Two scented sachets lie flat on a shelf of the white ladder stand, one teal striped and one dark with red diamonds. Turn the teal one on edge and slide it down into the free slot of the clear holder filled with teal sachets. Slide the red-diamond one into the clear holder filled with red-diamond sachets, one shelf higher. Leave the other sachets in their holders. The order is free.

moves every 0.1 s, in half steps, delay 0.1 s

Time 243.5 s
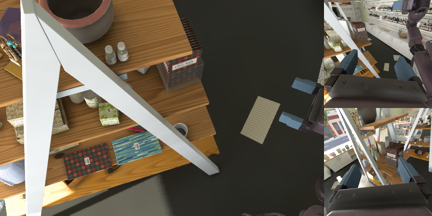C568 R578722346410507543543503590094e667762383 L526746254526508596594518473094e490818173

hold
R497506502 L497508502e499504494
R491522505499500498500e483520510 L493522504499500498500e494510481
R486540508498500497500e467540519 L488540507498500497500e485520474
R483554507e455554526 L487552505e481530474
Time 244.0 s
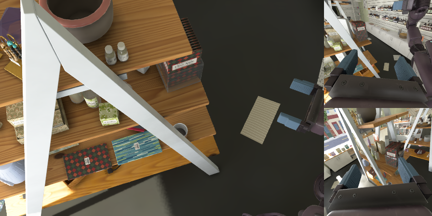C568 R577725347410508543543503590094e666764384 L525749254526508596595517473094e489819171

R489560504499500498500e451562530 L490558503499500498500e480538477
R497550502e457554525 L498548501e478530482
R502538499e464546518 L502538499e477524488
R502536499e466542517 L502538499e478522490
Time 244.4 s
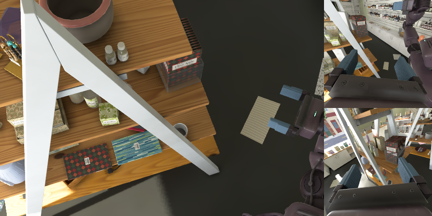C568 R574737348410510543543503590094e656777390 L523761255526508596595516473094e485827166

R500536500e468542513 L502536499e476522491
R503536498e470540512 L502536499e478518490
R509534495e474538510 L507532496e479514484
R512528493501500502500e479536507 L510526494501500502500e483506482
